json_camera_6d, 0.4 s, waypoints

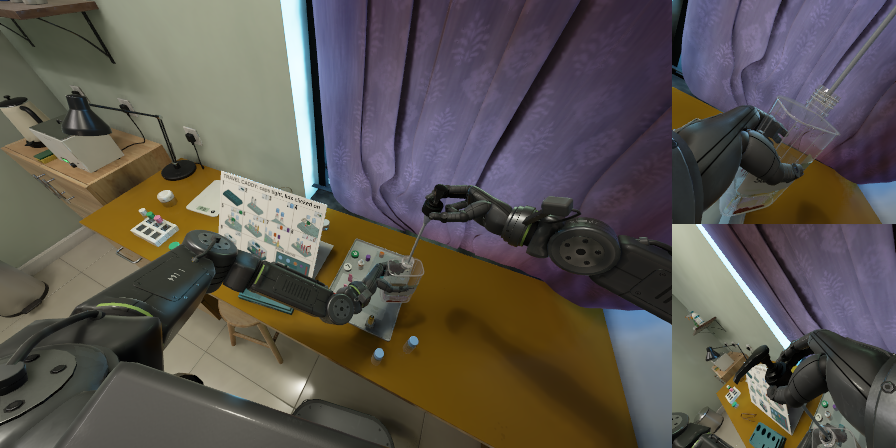R 178 -31 436, -95 12 29, 11 -74 66, 27, tips 13 18 104, 20 58 105, 5 58 105, -8 35 47, -17 32 45. L 175 145 629, 97 19 16, -5 78 -63, 43, tips 13 -14 105, 17 -71 107, 3 -70 106, -11 -69 102, -23 -70 92. Base. Head 14 49. Camera 1530, 0 -66 -75
{"right": {"position": [0.178, -0.031, 0.436], "rotation": [-0.293, -0.661, -0.691, 0.112, -0.741, 0.662], "gripper": 0.027, "thumb": [0.013, 0.018, 0.104], "index": [0.020, 0.058, 0.105], "middle": [0.005, 0.058, 0.105], "ring": [-0.008, 0.035, 0.047], "little": [-0.017, 0.032, 0.045]}, "left": {"position": [0.175, 0.145, 0.629], "rotation": [0.241, -0.599, -0.764, -0.045, 0.779, -0.625], "gripper": 0.043, "thumb": [0.013, -0.014, 0.105], "index": [0.017, -0.071, 0.107], "middle": [0.003, -0.070, 0.106], "ring": [-0.011, -0.069, 0.102], "little": [-0.023, -0.070, 0.092]}, "base": [0.000, 0.000, 0.000], "head": [0.251, 0.849]}

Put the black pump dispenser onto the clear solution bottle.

{"right": {"position": [0.177, 0.040, 0.514], "rotation": [-0.294, -0.662, -0.690, 0.112, -0.741, 0.663], "gripper": 0.012, "thumb": [0.014, 0.034, 0.100], "index": [0.019, 0.049, 0.103], "middle": [0.005, 0.051, 0.103], "ring": [-0.008, 0.035, 0.047], "little": [-0.017, 0.033, 0.045]}, "left": {"position": [0.176, 0.144, 0.629], "rotation": [0.242, -0.598, -0.764, -0.045, 0.779, -0.625], "gripper": 0.029, "thumb": [0.015, -0.047, 0.094], "index": [0.017, -0.063, 0.107], "middle": [0.004, -0.053, 0.103], "ring": [-0.011, -0.065, 0.101], "little": [-0.024, -0.069, 0.092]}, "base": [0.000, 0.000, 0.000], "head": [0.248, 0.848]}
